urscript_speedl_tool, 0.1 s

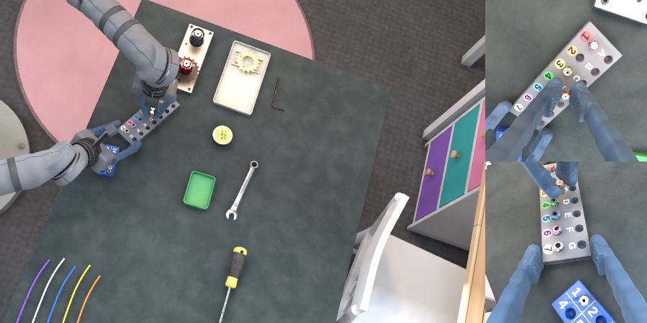R -24 1553 598, 51 67 54, 73 0 -68, 59. L 42 1525 665, 0 100 0, 98 0 -18, 10. Camera 1576, 17 93 33, 98 -18 0

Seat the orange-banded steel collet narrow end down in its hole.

speedl(in_tool([0.000, 0.000, 0.000, 0.00, 0.00, 0.00]), a=5) # right
rq_move(145) # right
speedl(in_tool([0.095, 0.008, 0.009, 0.00, 0.00, 1.21]), a=5) # left
rq_move(236) # left
